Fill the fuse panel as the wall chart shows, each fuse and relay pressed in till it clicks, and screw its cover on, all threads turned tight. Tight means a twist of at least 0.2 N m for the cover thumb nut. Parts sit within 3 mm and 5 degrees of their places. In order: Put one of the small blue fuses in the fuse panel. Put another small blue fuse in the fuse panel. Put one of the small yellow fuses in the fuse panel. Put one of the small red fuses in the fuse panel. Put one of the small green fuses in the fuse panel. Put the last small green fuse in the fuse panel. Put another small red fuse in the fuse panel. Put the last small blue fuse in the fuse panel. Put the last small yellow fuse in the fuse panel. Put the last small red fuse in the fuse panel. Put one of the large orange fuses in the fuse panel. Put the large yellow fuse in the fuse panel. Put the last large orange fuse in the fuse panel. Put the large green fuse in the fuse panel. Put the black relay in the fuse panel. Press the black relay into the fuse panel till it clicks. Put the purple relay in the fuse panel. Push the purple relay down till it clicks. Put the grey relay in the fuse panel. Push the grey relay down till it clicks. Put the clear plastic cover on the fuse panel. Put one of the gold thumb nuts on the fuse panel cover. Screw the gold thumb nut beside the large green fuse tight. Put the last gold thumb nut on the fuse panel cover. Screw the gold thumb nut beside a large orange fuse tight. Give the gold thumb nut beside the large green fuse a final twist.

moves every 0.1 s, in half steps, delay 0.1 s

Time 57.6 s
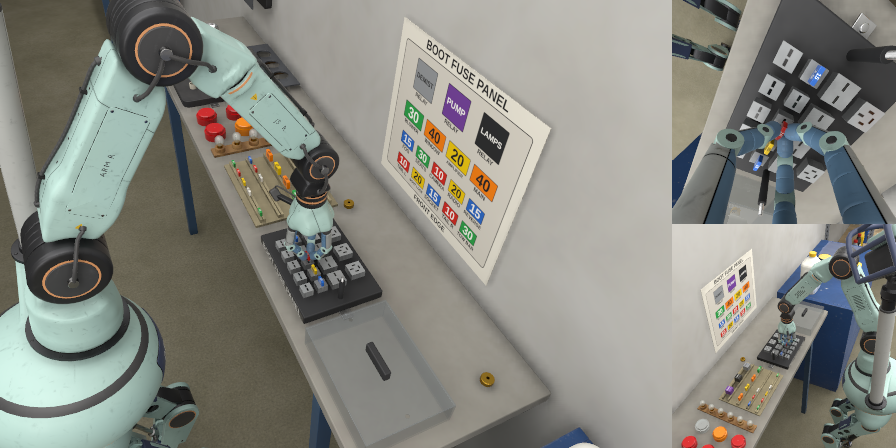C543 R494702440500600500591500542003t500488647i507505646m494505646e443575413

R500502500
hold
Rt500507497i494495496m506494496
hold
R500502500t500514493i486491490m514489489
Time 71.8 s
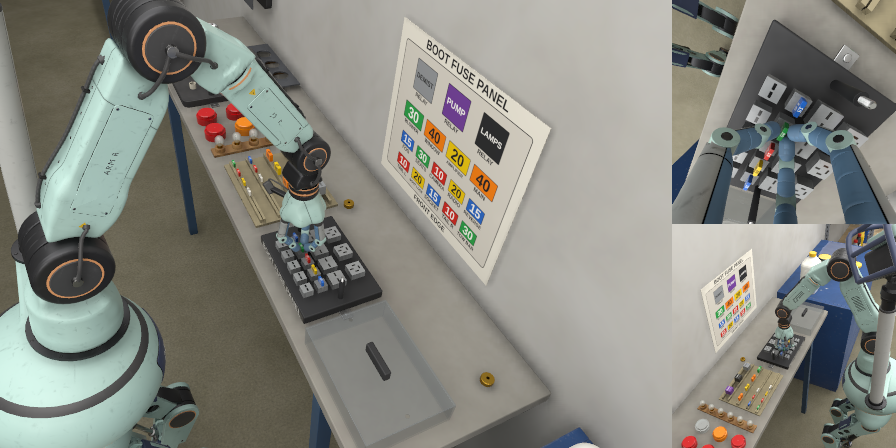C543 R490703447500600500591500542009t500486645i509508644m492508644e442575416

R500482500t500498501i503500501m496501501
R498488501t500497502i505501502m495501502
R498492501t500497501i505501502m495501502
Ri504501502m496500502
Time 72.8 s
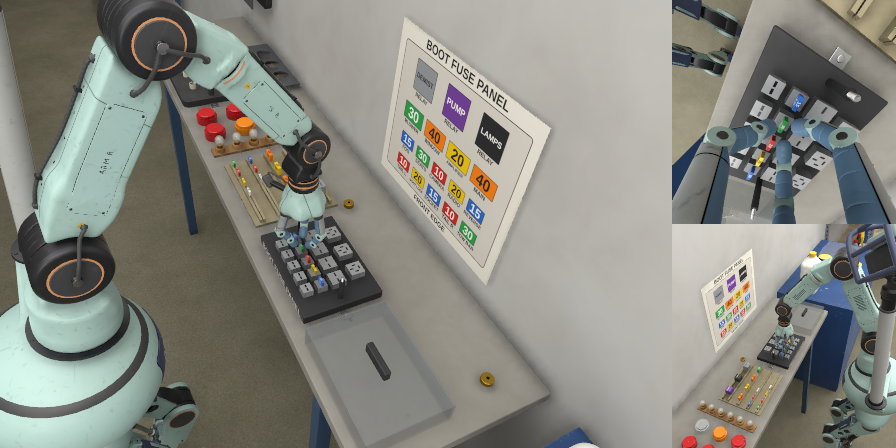C543 R490700448500600500591500542016t500484646i514508647m486508647e440574415

Rt500504501i495498500m505497500
Rt500504501i495498500m505497500
Rt500505500i495497500m505497500
Rt500506500i495497500m505497500
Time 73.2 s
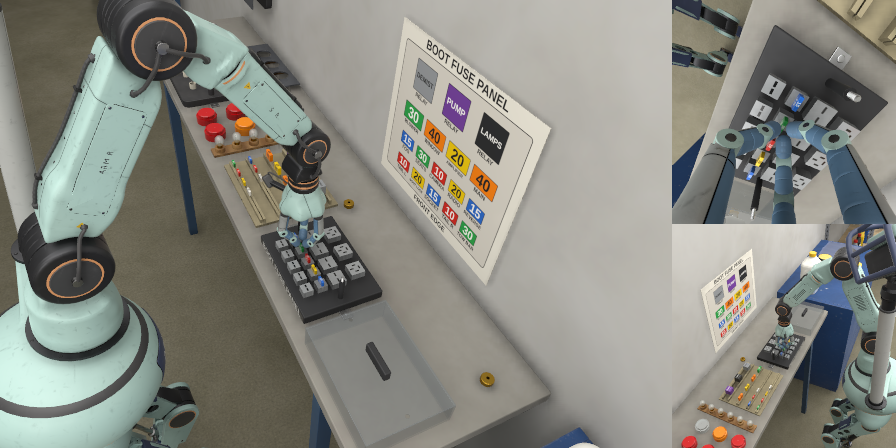C543 R490700448500600500591500542004t500489647i508505647m492504647e440574415

Rt500506500i496497500
Rt500505497i493496496m508496495
R500502500t500506497i493496496m508496496
R500504500i493496496
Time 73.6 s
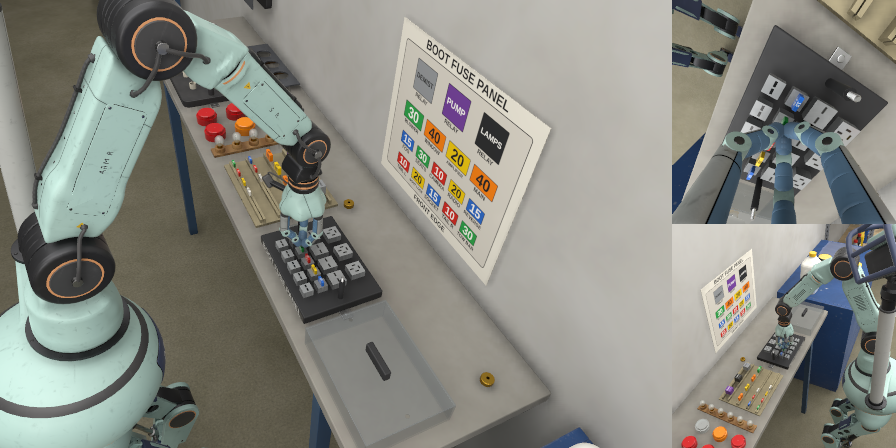C543 R490700448500600500591500542000t500492647i506504647m494503648e440574415

R500508500
R500510500m507496496
R500512500
R500516500
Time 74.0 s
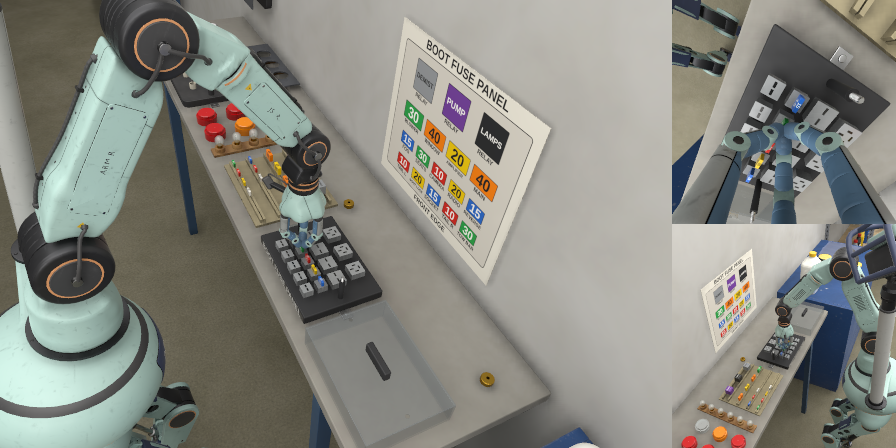C543 R490701448500600500591500542000t500492647i507503647m494503648e441574415

R500520500m507497497
R499526498t500505497
R497528500i494497497m506498497
R496528498
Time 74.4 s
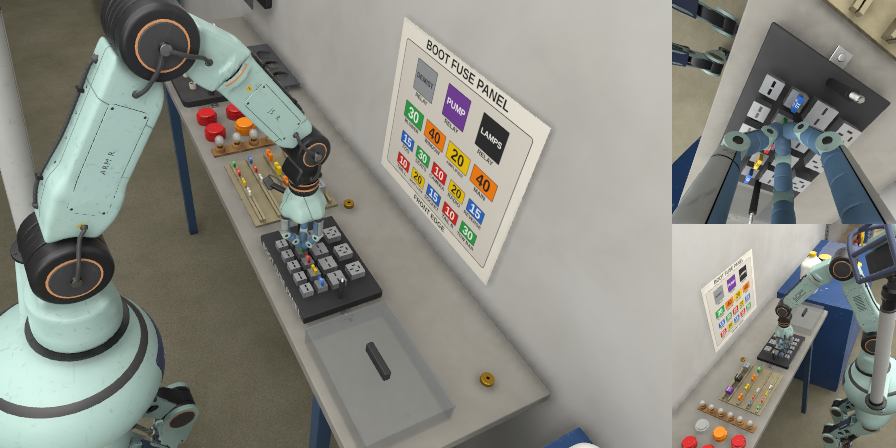C543 R491701448501600501591499542000t500491648i506502646m494502646e441575415

R496528498
Rt500512494i486493493m514494493
Rt500527482i469484474m531484474
Rt500538468i459477452m542478452
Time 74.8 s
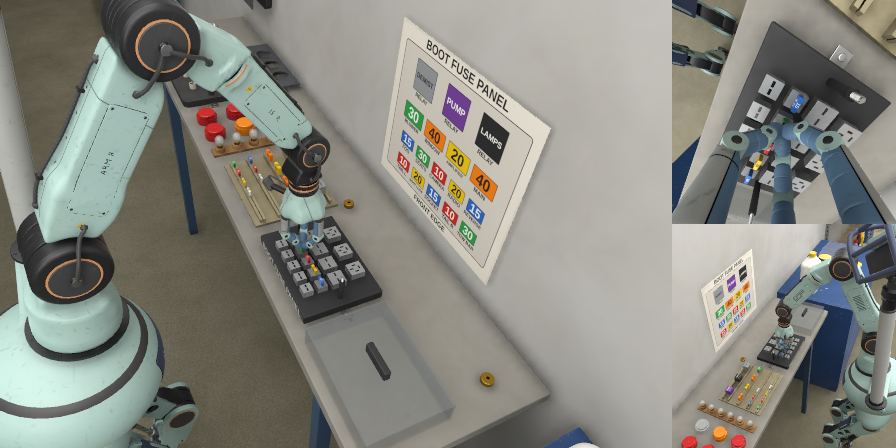C543 R491701448501600501591499542000t500492647i505501646m494502646e441575416

R497524500t500539466i458477449m542477449
R497512500t500529477i466482466m534482466
R497502500t500508493i489495491m511495491
R497498500t500491500i509506501m491506501
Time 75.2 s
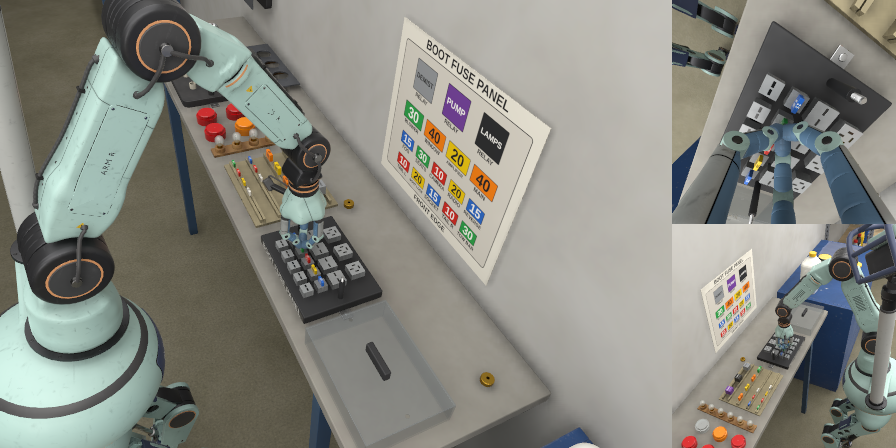C543 R490702448500600500591500542000t500493646i505501645m495501645e441575415

R497496500t500489501i511508502m489508502
R500490500
R498484501
R495472510
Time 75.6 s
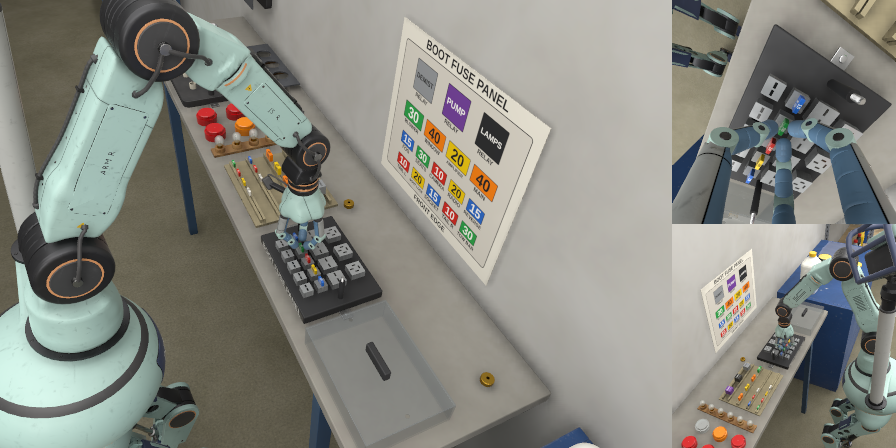C543 R490700448500600500591500542018t500482647i515508647m485508647e440574415

R486464523
R471466549
R458472573
R453482586
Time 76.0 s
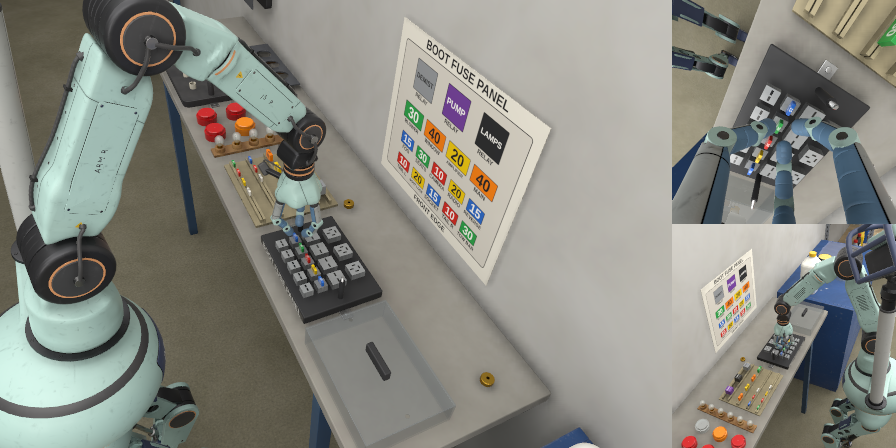C543 R485693455500600500591500542021t500481647i516509647m484509647e434572416

R449488591
R448494593
R446500591
R448502590
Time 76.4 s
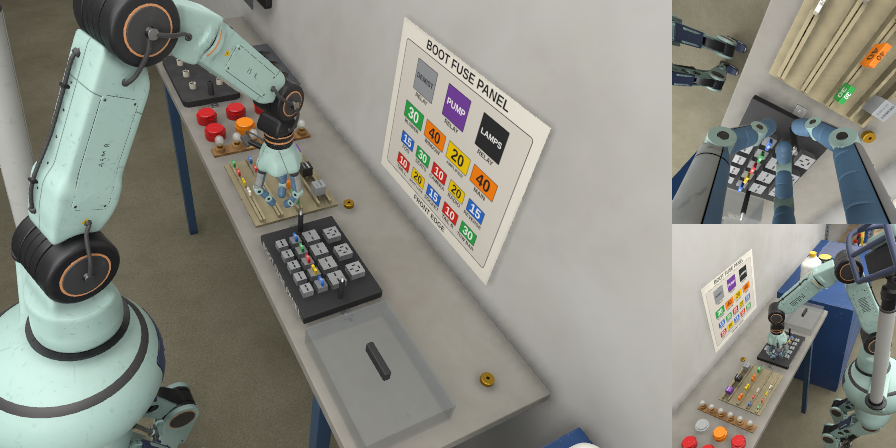C543 R474691474501600499591500542021t500481647i516509647m484509647e432573423

R448502590
R448504590
R448508590
R448510590
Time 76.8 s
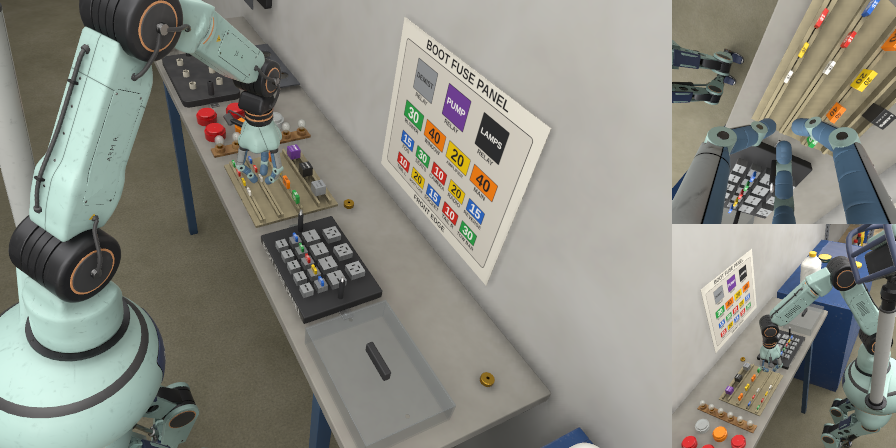C543 R462691494501600499591500542021t500481647i516509647m484509647e431577433

R449514588
R449520588
R451524587
R456530575
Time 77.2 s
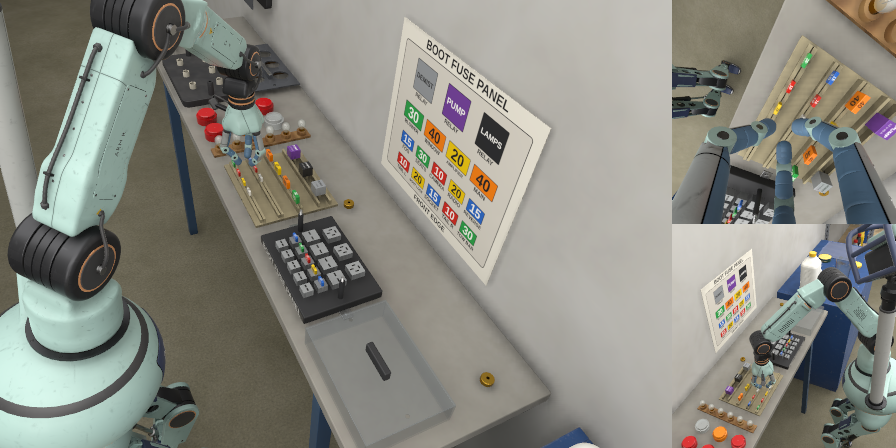C543 R451695513501600499591500542021t500481647i516509647m484509647e428585446

R463534561
R477534541
R488530523
R497522508
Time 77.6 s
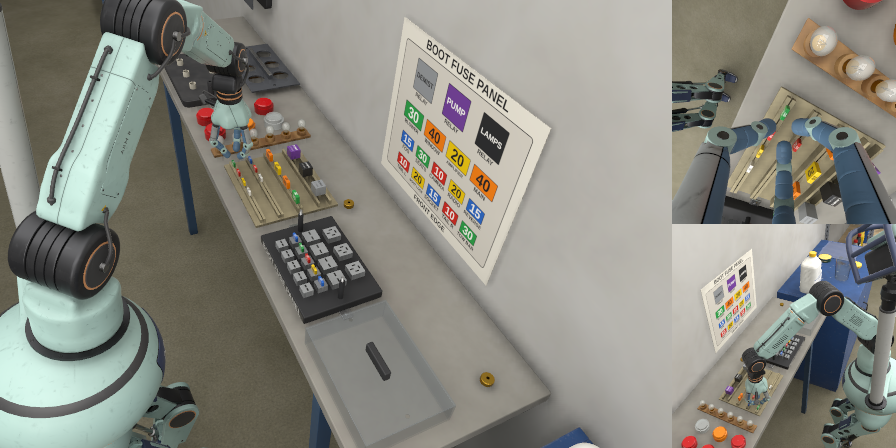C543 R444702524500600499591500542021t500481647i516509647m484509647e427592455

R498512501
R500506500501500502500
hold
hold
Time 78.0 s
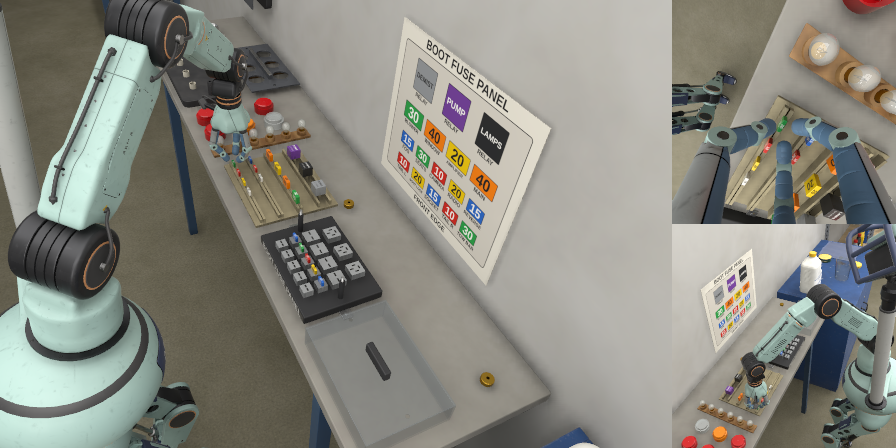C543 R444704525500600500591500542021t500481647i516509647m484509647e427593455

hold
R502506499
R503512497
R502516499
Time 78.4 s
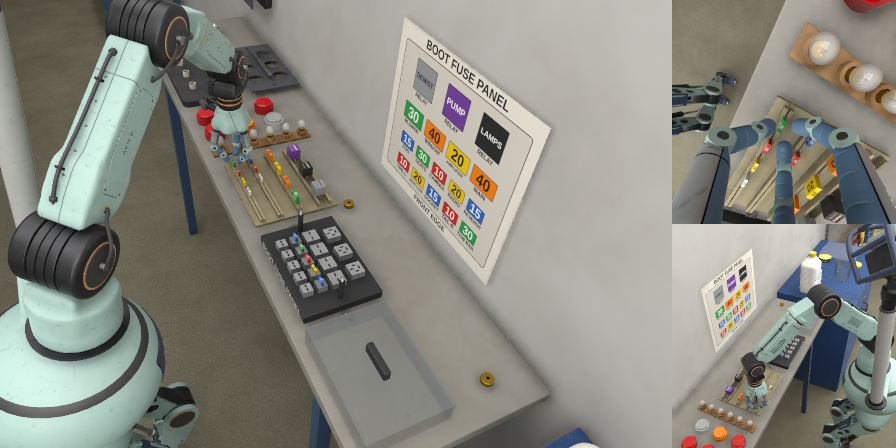C543 R444706525500600500591500542021t500481647i516509647m484509647e428593456

R500518500
R500514500
R502510499
hold
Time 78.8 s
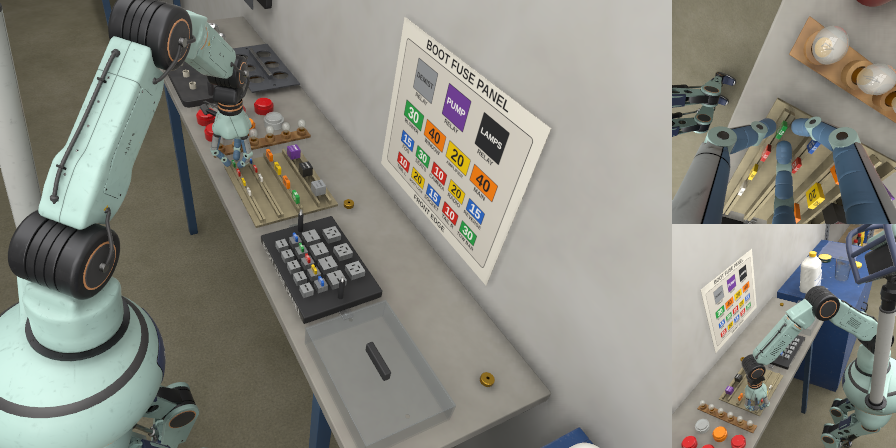C543 R444709525500600500591500542021t500481647i516509647m484509647e428594457

R500502500
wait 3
Rt500506500i495497500m505497500
hold
Rt500506500i495497500m505497500
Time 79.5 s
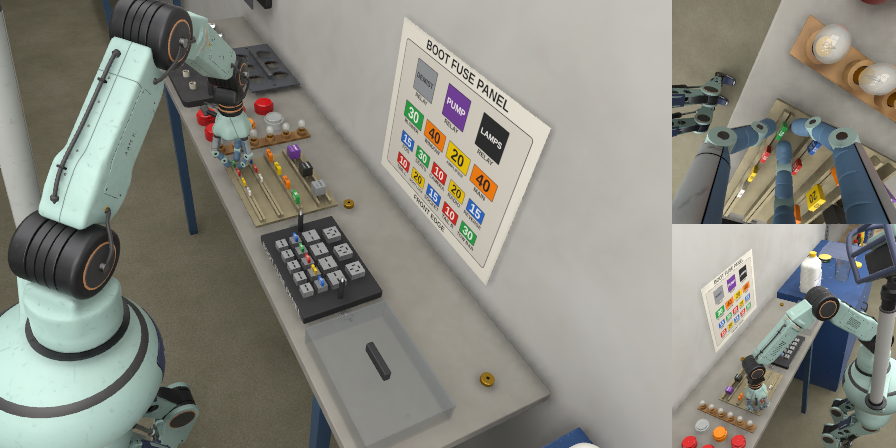C543 R444709525500600500591500542016t500484647i514508647m486508647e428594457

Rt500506499i495497499m505497499
Rt500501499i495497499m505497499
Rt500503498i497498498m504498498
Rt500506497i494496496m507495496
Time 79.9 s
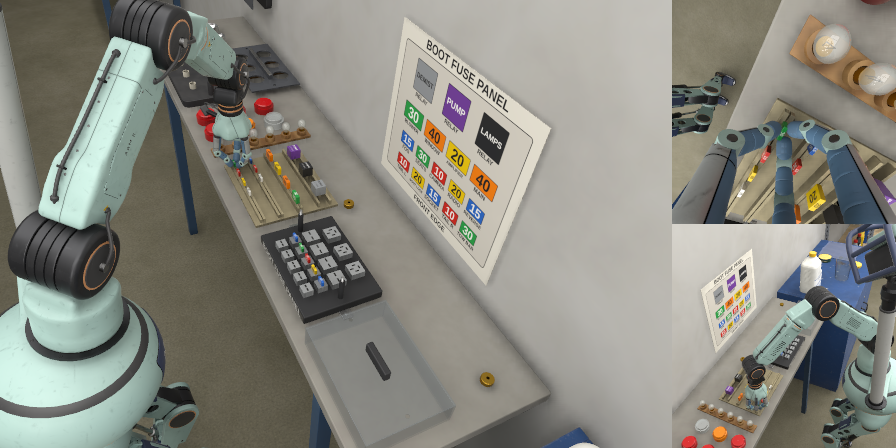C543 R444709525500600500591500542007t500487647i509506647m490506647e428594457

Rt500509496i494495496m507495495
R500496500
R500488500i497495498m505494497
R503476492t500507497m503494498
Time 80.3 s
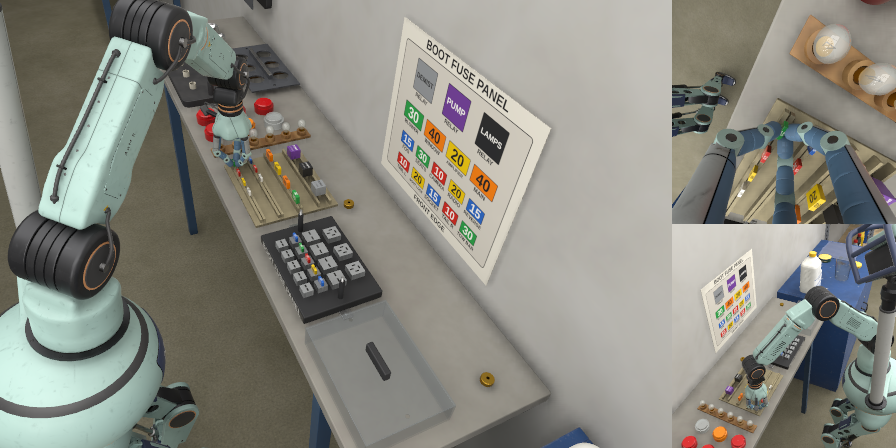C543 R444708525500600500591500542004t500488647i507505645m493506645e428594456

R512462474
R522458449
R535462425
R544470407t500508496i498495497m502494497
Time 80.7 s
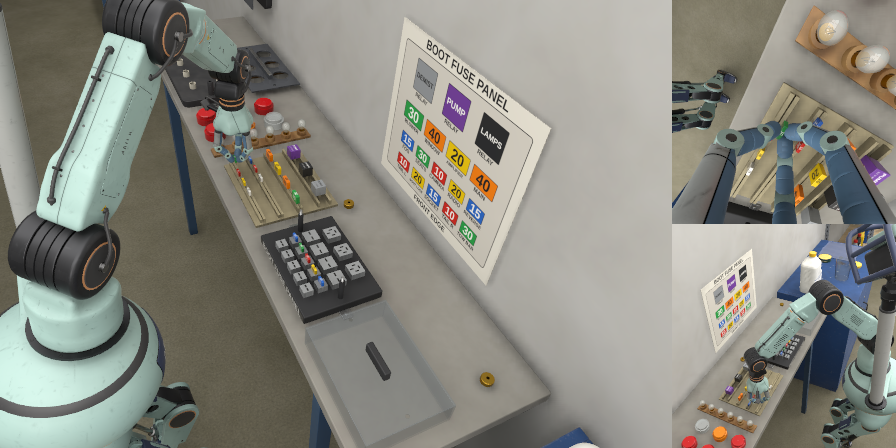C543 R448701517500600500591500542004t500488647i507505646m493505646e429586447

R547478399
R547486399
R547490399
R549494397i495496497m505496497
